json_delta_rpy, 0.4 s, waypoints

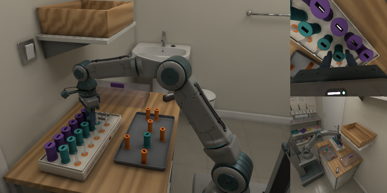R 625 -136 914, 0 0 -100, 71 -70 0, 40. Base. Camera 234 599 1450, 18 -87 -46, -98 -21 1

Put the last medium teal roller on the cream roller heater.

{"arm": {"position": {"x": -6.3, "y": 0.3, "z": 49.4}, "rotation": {"roll": 0.1, "pitch": 0.0, "yaw": 0.0}, "grip": 0.36}}
